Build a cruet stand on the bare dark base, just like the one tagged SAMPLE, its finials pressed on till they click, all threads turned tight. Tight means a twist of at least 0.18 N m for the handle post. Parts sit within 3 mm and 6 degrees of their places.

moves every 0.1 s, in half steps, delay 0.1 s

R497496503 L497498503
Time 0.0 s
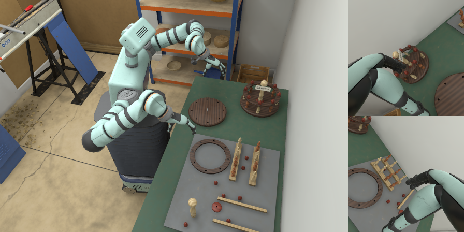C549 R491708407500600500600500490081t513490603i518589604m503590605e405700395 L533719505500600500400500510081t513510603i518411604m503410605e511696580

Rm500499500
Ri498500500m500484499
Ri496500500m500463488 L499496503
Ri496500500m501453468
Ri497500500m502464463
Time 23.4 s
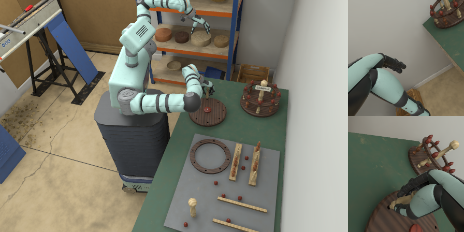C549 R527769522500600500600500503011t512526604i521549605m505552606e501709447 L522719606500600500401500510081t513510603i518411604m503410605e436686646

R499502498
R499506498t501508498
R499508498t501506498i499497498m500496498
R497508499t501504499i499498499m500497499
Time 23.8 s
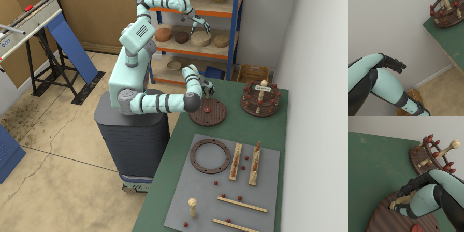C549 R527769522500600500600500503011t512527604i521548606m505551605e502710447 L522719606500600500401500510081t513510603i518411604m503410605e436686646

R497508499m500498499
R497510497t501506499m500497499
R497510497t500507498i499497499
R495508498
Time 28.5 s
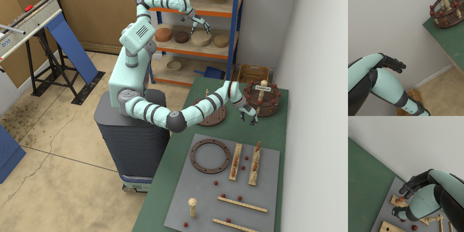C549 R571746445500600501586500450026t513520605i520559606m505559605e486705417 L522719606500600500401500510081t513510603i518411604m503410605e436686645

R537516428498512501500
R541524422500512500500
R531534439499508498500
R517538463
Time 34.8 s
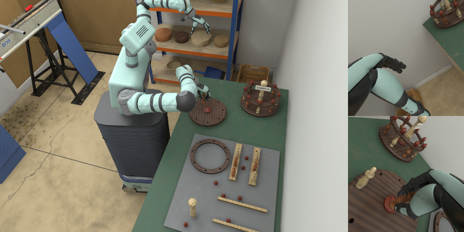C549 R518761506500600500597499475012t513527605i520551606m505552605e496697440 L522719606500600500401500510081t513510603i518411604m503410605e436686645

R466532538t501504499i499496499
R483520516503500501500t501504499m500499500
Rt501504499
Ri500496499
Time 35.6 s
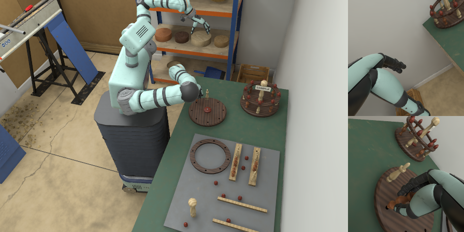C549 R511767516501600500597500477013t513526605i521551606m505552605e500698452 L522719606500600500401500510081t513510603i518411604m503410605e436686646

R498508496t501506499i499497499m500498500
R498508496t501510497i499495498m500496499
R497508497t502515496i498493498m500494499
R497508499t502514496i498492498m500495498
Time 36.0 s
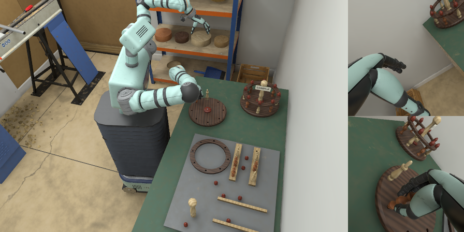C549 R511769516500600500597500477012t512527604i520551605m505552605e500699452 L522719606500600500401500510081t513510603i518411604m503410605e436686646

R497510499t502513496
R497510499t501510497i499493498m500496498
Rt501507498i499494498m500497499
Rt501505498i499495498m500498499
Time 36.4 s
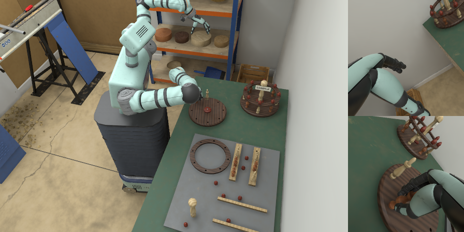C549 R511772516501600500597500477012t513527604i520551606m505552605e501701453 L522719606500600500401500510081t513510603i518411604m503410605e436686646

Rt501504499i499496499m500499500
R497498499t501504499i500497499
hold
Rt500502500i500499500m500499500
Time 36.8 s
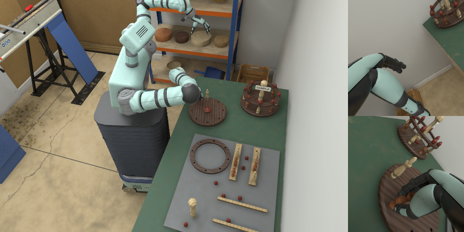C549 R511772516501600500597500477013t513526604i520551606m505552605e501701453 L522719606500600500401500510081t513510603i518411604m503410605e436686646

Rt500499500i499500500m500500499
Rt500499500i499501500m500501500
Rt500498500i500502500m500502500
Rt500498500i500503500m500503500
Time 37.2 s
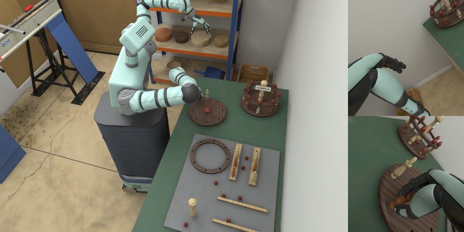C549 R511772516500600500597500477015t512524605i520552606m505553605e501701453 L522719606500600500401500510081t513510603i518411604m503410605e436686646

Rt500495500i500507500m500506500
Rt500496500m500504500
Rm500503500
hold
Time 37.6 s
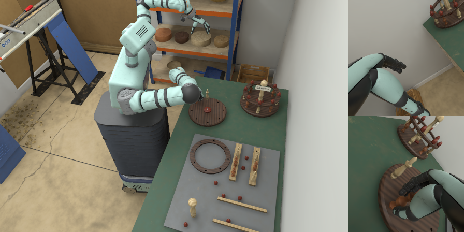C549 R511772516500600500597500477025t512520605i520558606m505558605e501701453 L522719606500600500401500510081t513510603i518411604m503410605e436686646

R497494499
R497474499
R497452497i500500499
R497432497
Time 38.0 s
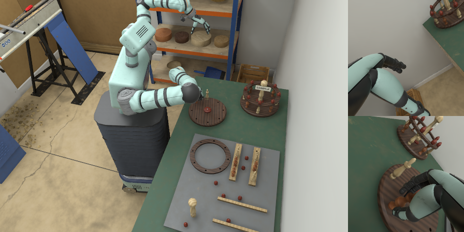C549 R511768516500600500597500477026t512520605i520559606m505558605e499697452 L522719606500600500401500510081t513510603i518411604m503410605e436686646

R500422494500502500500e480458484
R508422473500508500500
R516430450500514500500
R519452442500514500500
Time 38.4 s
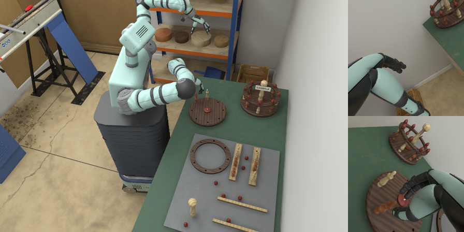C549 R512753512501600500596499473027t512520605i520559605m505558605e494687445 L522719606500600500401500510081t513510603i518411604m503410605e436686645

R518472445500510500500
R516484450498508501500
R515488453498508501500
R518488440499512498500
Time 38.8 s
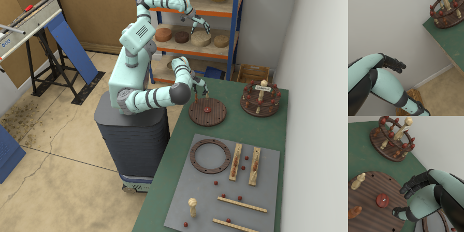C549 R516747502500600500594500466027t512520605i520559605m505558605e490686437 L522719606500600500401500510081t513510603i518411604m503410605e436686645

R526488422499514498500e473516436
R531490404500516500500e465522428
R534492395500518500500e459522428
R535492394498518501500e459526435
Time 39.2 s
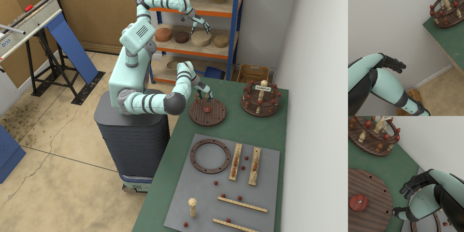C549 R523745483500600501589500455027t512520605i520559605m505558605e481689419 L522719606500600500401500510081t513510603i518411604m503410605e436686646

R534494396498518501500
R534498396499520498500
R536498396499520498500
R534500396498518501500
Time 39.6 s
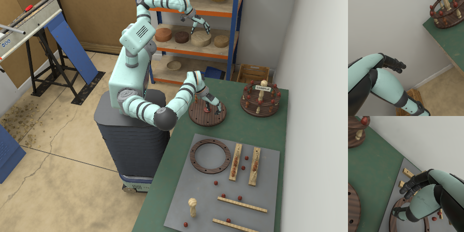C549 R531745460500600501582500443027t512520605i520559605m505558605e472695407 L522719606500600500401500510081t513510603i518411604m503410605e436686645

R533502399497516499500
R530502411499516498500
R523500427499514498500
R519500442499510498500
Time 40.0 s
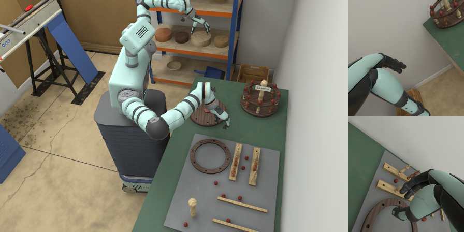C549 R539746439500600500575501433027t512520605i520559605m505558605e466698402 L522719605500600500401500510081t513510603i518411604m503410605e436686645

R517502447499510498500
R523504436500512500500
R529508418500514500500
R531514409499514498500
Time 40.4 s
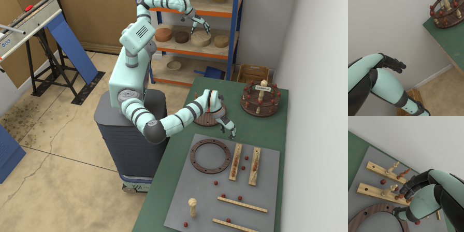C549 R544747425499600501569501427027t512520605i520559605m505558605e465701400 L522719606500600500401500510081t513510603i518411604m503410605e436686645

R529522410497512499500
R522532430
R514536455499502498500
R506522478
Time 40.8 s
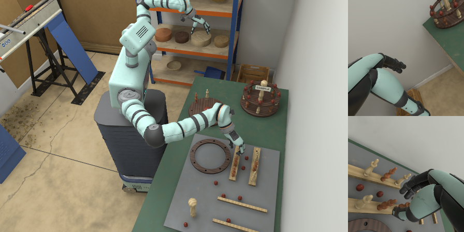C549 R550753408499600500563501423027t512520605i520559605m505558605e465705399 L522719605500600500401500510081t513510603i518411604m503410605e436686645

hold
hold
hold
hold
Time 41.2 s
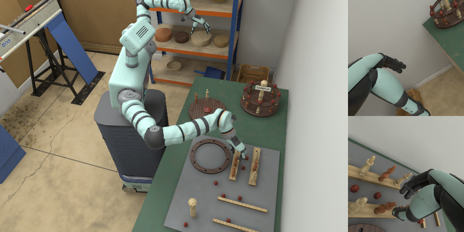C549 R551755407500600500563500423027t512520605i520559605m505558605e465706399 L522719605500600500401500510081t513510603i518411604m503410605e436686645

hold
R499514503
R497534503
R499548503
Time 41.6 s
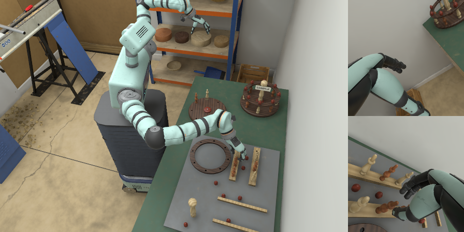C549 R551759407500600500563500423027t512520605i520559605m505558605e465707399 L522719605500600500401500510081t513510603i518411604m503410605e436686645

R498554501
R497550499
R497540499
R498522501
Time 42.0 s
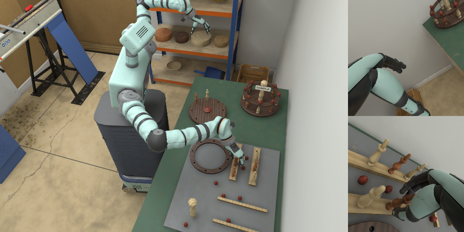C549 R551770407500600500563500423027t512520605i520559605m505558605e467711399 L522719605500600500401500510081t513510603i518411604m503410605e436686645

hold
hold
Rt501504500i500498500m500498500
Rt501506500i500496500m500495500
hold
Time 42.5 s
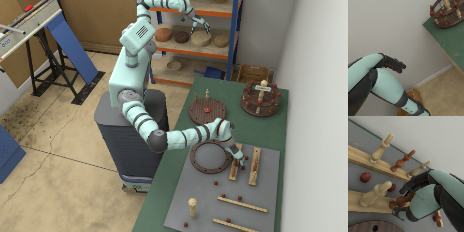C549 R551771407500600500563500423022t513522605i520557605m505557605e467712399 L522719605500600500401500510081t513510603i518411604m503410605e436686645

Rt500505500i500496500m500495500
Ri500496500
Rt499500500i500496500m500499500
Rt500505498i499500500m500498499
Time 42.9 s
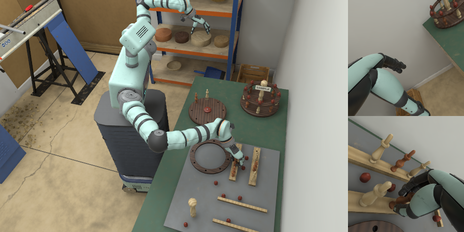C549 R551771407500600500563500423015t513525605i520553605m505553605e467712399 L522719605500600500401500510081t513510603i518411604m503410605e436686645

Rt501510497i499498499m500496498
R497496499
R497492499i500497499m500495498
R498486501
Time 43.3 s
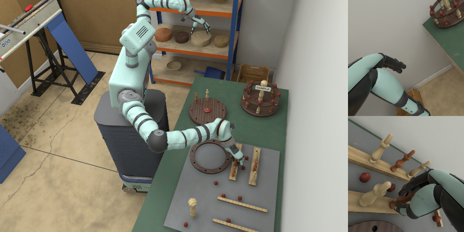C549 R551771407500600500563500423013t513528604i519553605m506553605e467712399 L522719605500600500401500510081t513510603i518411604m503410605e436686645

R496482502
R496478502
R498474501
R498472501498500501500
